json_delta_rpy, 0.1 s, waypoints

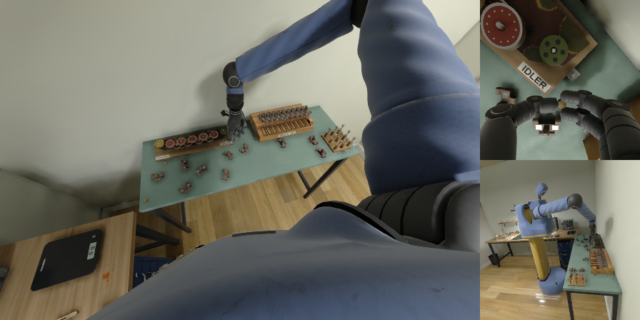R 709 -169 837, 0 0 -100, 65 -76 0, 2, tips 0 -14 158, 15 9 159, -15 11 160. Base. Head -16 57. Camera 124 -26 1532, 52 -15 -84, -27 -96 0

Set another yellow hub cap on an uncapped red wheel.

{"arm": {"position": {"x": 1.8, "y": 16.2, "z": 12.1}, "rotation": {"roll": -0.6, "pitch": 0.2, "yaw": -5.1}, "thumb": {"thumb_x": 0.0, "thumb_y": 0.3, "thumb_z": -0.3}, "index": {"index_x": 0.0, "index_y": -0.1, "index_z": 0.7}, "middle": {"middle_x": 0.0, "middle_y": -1.7, "middle_z": -0.7}}, "base": {"forward": 0.3, "left": 0.3, "turn_left": 0.0}, "head": {"pan": 0.5, "tilt": -0.6}}
